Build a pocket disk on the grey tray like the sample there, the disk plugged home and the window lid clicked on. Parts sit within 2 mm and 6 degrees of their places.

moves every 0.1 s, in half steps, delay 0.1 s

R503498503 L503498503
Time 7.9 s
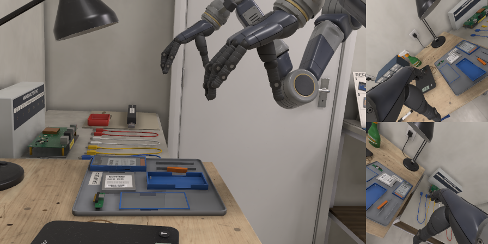C513 R504520500500600500400500492096t515488623i521606624m504606625r487607622l472604602e576528492 L527521404500600500600500508096t515512623i521394624m504394625r487393622l472396602e599517365

R507498513499498504500
R514496531497496511500
R521498549496492516500
R526500562494488520500
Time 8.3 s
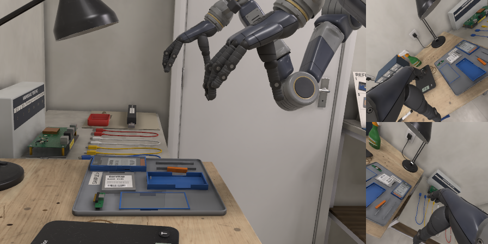C513 R505520504495600499401495490096t515488623i521606624m504606625r487607622l472604602e577529493 L527521404500600500600500508096t515512623i521394624m504394625r487393622l472396602e599517365

R527500566494486520500
R526500568494484520500
R526498568494482517500
R529498568494480514500
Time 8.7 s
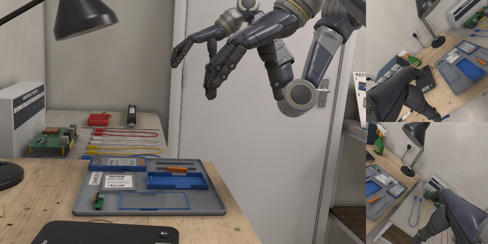C513 R510520518480598493405479479096t515488623i521606624m504606625r487607622l472604602e581535501 L527520405500600500600500508096t515512623i521394624m504394625r487393622l472396602e599517365

R529496565496476507500
R527492564499474499500
R517488551500480494500e454482550
R510492530500490494500e488506569
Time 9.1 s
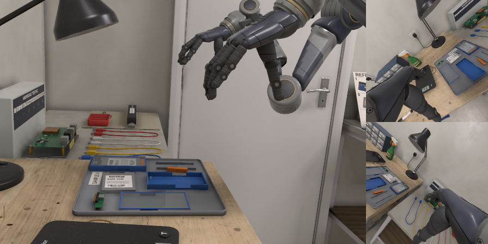C513 R515518532478597487410475463096t515488623i521606624m504606625r487607622l472604602e574534508 L527520405500600500600500508096t515512623i521394624m504394625r487393622l472396602e599517365

R509496514501494496500e513520578
R509498511501494496500e517518573
R509496514501494496500e513508569
R507496516501494493500e512504571
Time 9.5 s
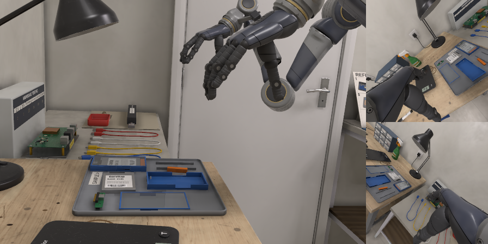C513 R517517535483598488412479458096t515488623i521606624m504606625r487607622l472604602e574536524 L527520405500600500600500508096t515512623i521394624m504394625r487393622l472396602e599517365

R507494518501494493500e512500573
R509494520501494493500e513496572
R511494523501494493500e514492571
R514494525503492492500e513486572
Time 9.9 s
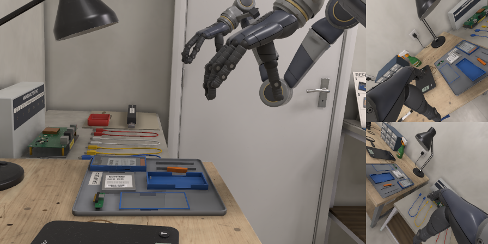C513 R518517539489599488413485453096t515488623i521606624m504606625r487607622l472604602e577536540 L527520405500600500600500508096t515512623i521394624m504394625r487393622l472396602e599517365

R516494530506492489500e516480578
R517492534507492487500e519474583
R523492539508494486500e526468588
R531494545510494484500e533462589
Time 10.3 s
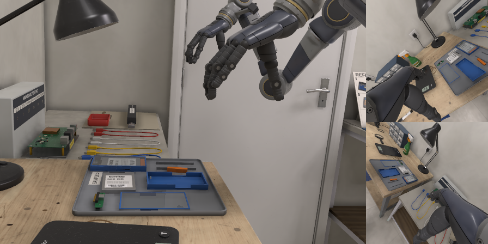C513 R522515546499600493415495447096t515488623i521606624m504606625r487607622l472604602e580532557 L527520405500600500600500508096t515512623i521394624m504394625r487393622l472396602e599517365

R540500548513498482500e541460583
R548506548514502480500e551460576
R554516537514506483500e557474556
R559528520514510486500e560494531
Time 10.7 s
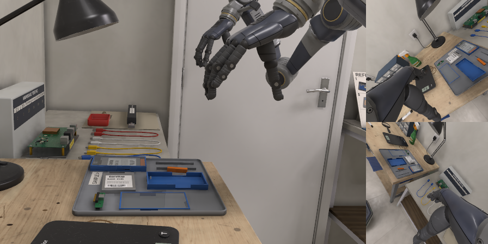C513 R530516556511599502416510447096t515488623i521606624m504606625r487607622l472604602e589523575 L527520405500600500600500508096t515512623i521394624m504394625r487393622l472396602e599517365

R555542498511510494500e565516508
R547556479506510503500e578534490
R532560467499506513500e582544471
R515554465490498521500e572554445
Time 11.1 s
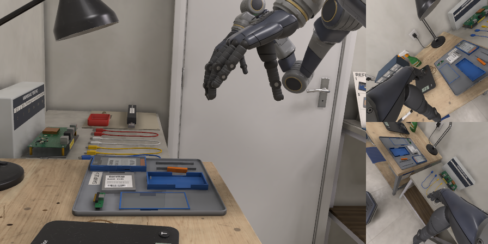C513 R542527556515599508412517455096t515488623i521606624m504606625r487607622l472604602e605526578 L527520405500600500600500508096t515512623i521394624m504394625r487393622l472396602e599517365

R503542472487494521500e549552436
R496528482489494517500
R494514492493496510500
hold
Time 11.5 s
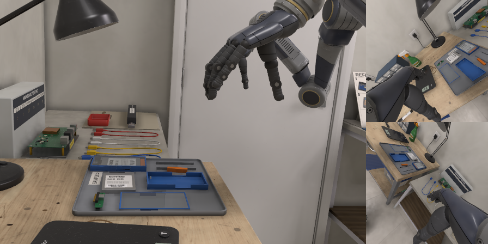C513 R542535550501600500413501451096t515488623i521606624m504606625r487607622l472604602e617537567 L527520405500600500600500508096t515512623i521394624m504394625r487393622l472396602e599517365

hold
hold
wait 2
R504498499
hold
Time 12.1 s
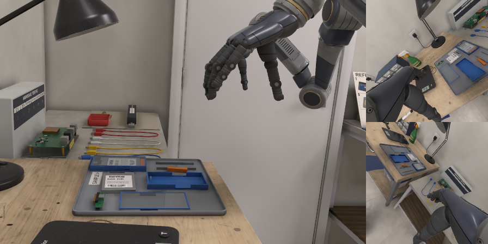C513 R541535550500600500413500451096t515488623i521606624m504606625r487607622l472604602e617537565 L527520405500600500600500508096t515512623i521394624m504394625r487393622l472396602e599517365

hold
hold
B503497501
B512489504
B523479509
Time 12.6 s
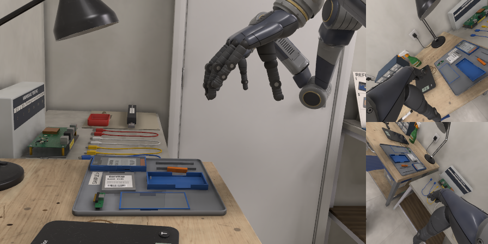C513 R541535550500600500413500451096t515488623i521606624m504606625r487607622l472604602e617537566 L527520405500600500600500508096t515512623i521394624m504394625r487393622l472396602e599517366

R494504509 B533471512
B540465514
B542462515
B541464515
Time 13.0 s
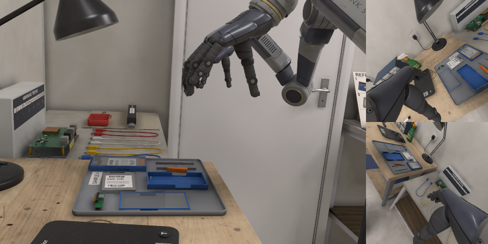C513 R525535557500600500415500448096t515488623i521606624m504606625r487607622l472604602e600537575 L515520412500600500599500511096t515512623i521394624m504394625r487393622l472396602e588517375

B535469513
B527476510
L511498491 B516485506
hold
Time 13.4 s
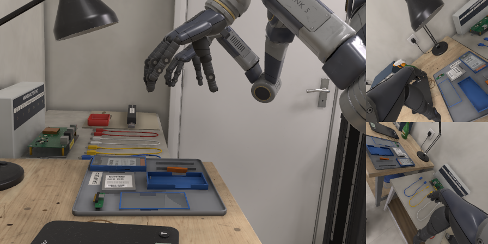C513 R504536566501600499417500445096t515488623i521606624m504606625r487607622l472604602e579537586 L500521420501600500599499515096t515512623i521394624m504394625r487393622l472396602e576517385

hold
hold
hold
hold
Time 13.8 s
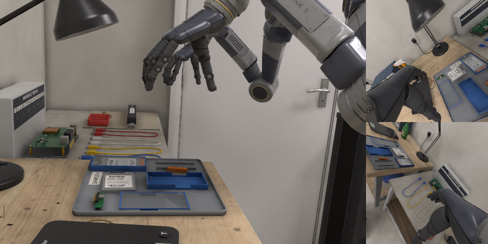C513 R504535566500600500417500444096t515488623i521606624m504606625r487607622l472604602e577537587 L500520420500600500599500516096t515512623i521394624m504394625r487393622l472396602e575517386

hold
hold
hold
hold
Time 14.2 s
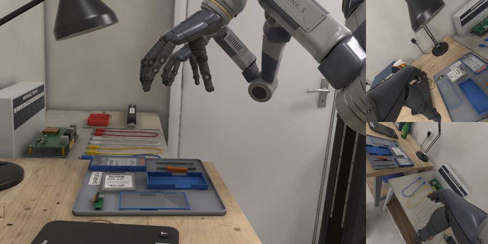C513 R502535566501600500417500444096t515488623i521606624m504606625r487607622l472604602e577537587 L499521420501600500599499516096t515512623i521394624m504394625r487393622l472396602e574517386

hold
hold
Li499500500m500510500r500504501
Li497500500m500534493r500524499l501512505
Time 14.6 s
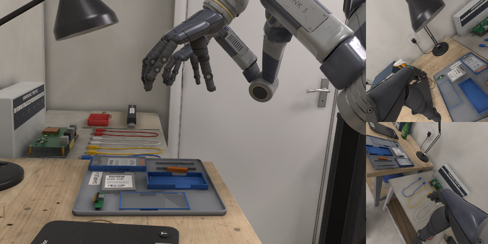C513 R503535566500600500417500444096t515488623i521606624m504606625r487607622l472604602e577537587 L499520420500600500599500516096t515512623i521394624m504394625r487393622l472396602e575517386

Li495500500m501555471r501558481l504543504
Li495500500m502550457r502560455l507563481
Lm502528461r503540449l506551456
Ll503524456
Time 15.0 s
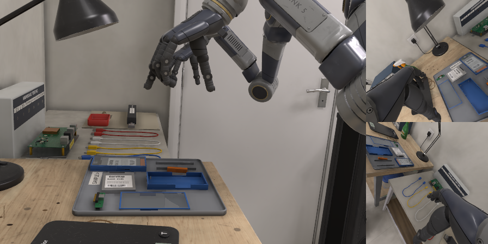C513 R503535566500600500417500444096t515488623i521606624m504606625r487607622l472604602e577537587 L499520420500600500599500516076t515512623i517395624m505448600r488449604l476438606e575517386

Lm501503491r501501487l500502475
Lm500500494r500501496l500500494
L501502501t500495501i500510501m500500496r500499496l500499497
L500508500500494500500t500488501i500517498r500499497
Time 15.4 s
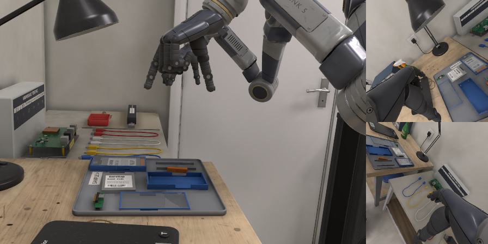C513 R503535566500600500417500444096t515488623i521606624m504606625r487607622l472604602e577537587 L499520420500600500599500516071t515512623i515395624m506457578r490461569l478462562e575517386

L497518500500486500500t500488501i500516496
L493532499500476500500t500488499i500514487
L487546499500468500500t500489493i501512485
L482552499501464501500t500487485i501511488
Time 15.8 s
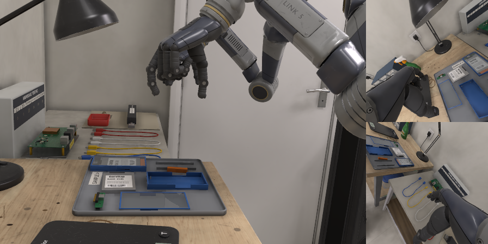C513 R503535566500600500417500444096t515488623i521606624m504606625r487607622l472604602e577537587 L498524420501600500597499523051t515501624i515413621m506457574r490460566l478461560e574519388

L479554499500462503500t500489484i501510495
L477554497499462501500t501490488i501509499e486516523
L476552499500460500500t501489495i500505500e479512521
L475550497500460500500t501490498i500504500
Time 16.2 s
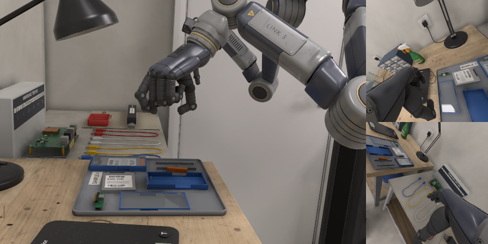C513 R503535566500600500417500444096t515488623i521606624m504606625r487607622l472604602e577537587 L493537419500600501585500552026t516484608i517429608m506457574r490460566l478461560e573524394

L473550499500462500500t500499499i501504499m500500499l501500499
L473548499500462503500t500495498i502511496m500500497r500500497l501500497
L472548497500460503500t500501500i500501500m500500501r499500500l501500500
L470546496500460500500t500497500i499497501m500500501r500500501
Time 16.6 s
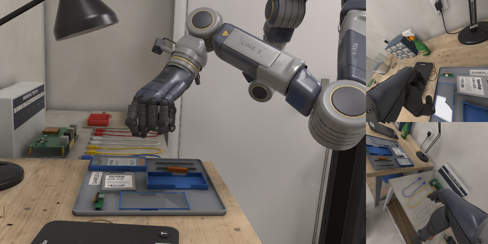C513 R503535566500600500417500444096t515488623i521606624m504606625r487607622l472604602e577537587 L488547419500600501569499572017t517477606i517433607m506457574r490460566l479461560e567527400

L472544497500460500500t501499501l500500501e461496526
L469540497499460501500
L469538497499462501500
L469536497500462503500
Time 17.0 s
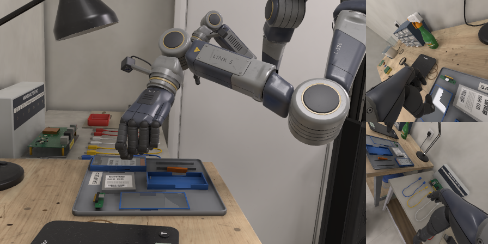C513 R503535566500600500417500444096t515488623i521606624m504606625r487607622l472604602e577537587 L480558418499600500540500592014t517474606i517432608m506457574r490460566l479461560e558527406

L467536496500460503500
L467532496500460500500
L467528496500462500500
L470522496500466503500
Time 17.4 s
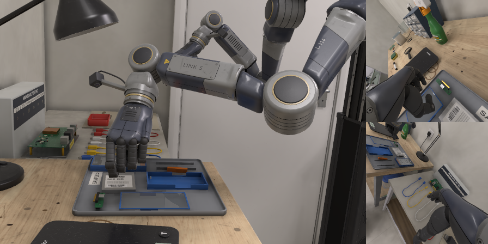C513 R503535566500600500417500444096t515488623i521606624m504606625r487607622l472604602e577537587 L472566417499600500511501599014t517474606i517432608m506457574r490460566l479461560e548524414

L476516499500472503500
L484508499500482500500
L493504499500490500500
L499500499500494500500
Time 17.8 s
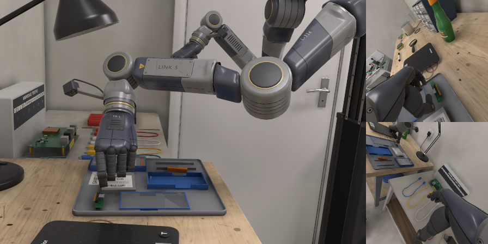C513 R503535566500600500417500444096t515488623i521606624m504606625r487607622l472604602e577537587 L466570417498600499490501599014t517474606i517432608m506457574r490460566l479461560e540519421

hold
hold
L503500497
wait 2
L503498497
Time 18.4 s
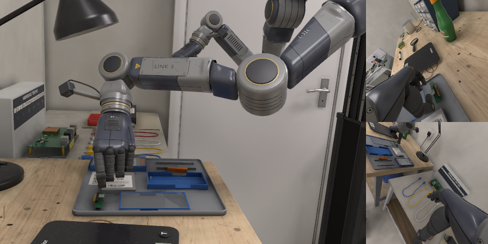C513 R503535566500600500417500444096t515488623i521606624m504606625r487607622l472604602e577537587 L466571417498600499487501599014t517474606i517432608m506457574r490460566l479461560e539519422

hold
L504498499
hold
hold
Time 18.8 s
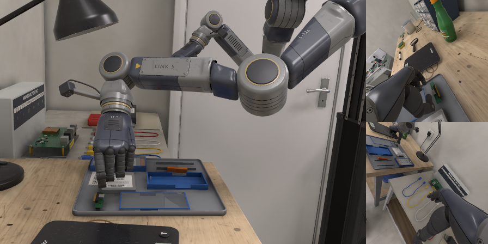C513 R503535566500600500417500444096t515488623i521606624m504606625r487607622l472604602e577537587 L466571417498600499487501599014t517474606i517432608m506457574r490460566l479461560e539519422

L500508500501500501500
L497518500
L500522500
L503522500
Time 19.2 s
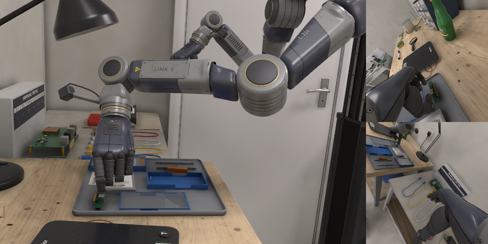C513 R503535566500600500417500444096t515488623i521606624m504606625r487607622l472604602e577537587 L465573417498600500487500599014t517474606i517432608m506457574r490460566l479461560e539519423

L503520500
L501516499
L503512500
L503510500
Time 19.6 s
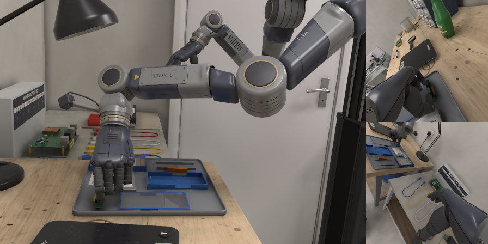C513 R503535566500600500417500444096t515488623i521606624m504606625r487607622l472604602e577537587 L465577417498600500487500599014t517474606i517432608m506457574r490460566l479461560e539520424

hold
hold
Lt500496500i501504500
Lt500495500i501505500
hold
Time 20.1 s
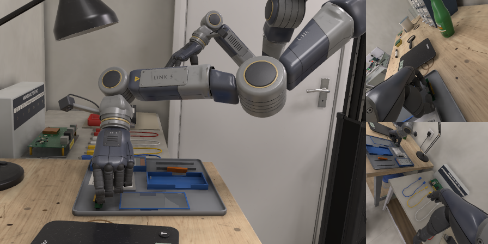C513 R503535566500600500417500444096t515488623i521606624m504606625r487607622l472604602e577537587 L465578417498600500487500599014t518473606i517432608m506457574r490460566l479461560e539520424

Li500505500
Li500505500
Lt500499501i500505500
Lt500498501i500500499
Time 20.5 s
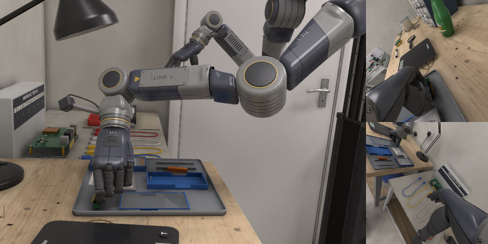C513 R503535566500600500417500444096t515488623i521606624m504606625r487607622l472604602e577537587 L465578417498600500487500599005t518468606i518439608m506457574r490460566l479461560e539520424

Lt500497500i500498500
Lt500500499i500501500
Lt500499499i501505499m500500498r500500498l500500499
Lt500498498i501507498m500500497r500500497l500500497
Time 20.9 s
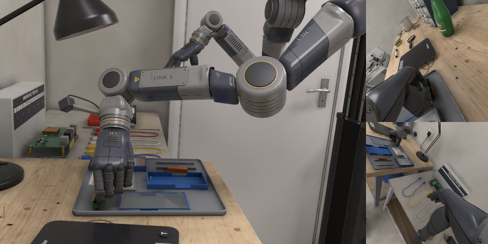C513 R503535566500600500417500444096t515488623i521606624m504606625r487607622l472604602e577537587 L465579417498600500487500599003t518466606i518439608m506457574r490460566l479461560e539520424

Li501504498m500500497l501500497
Li500504499m500500497r500500497
Lt501496499i501505498m500500497r500500497l501499498
Lm500500497l500500498
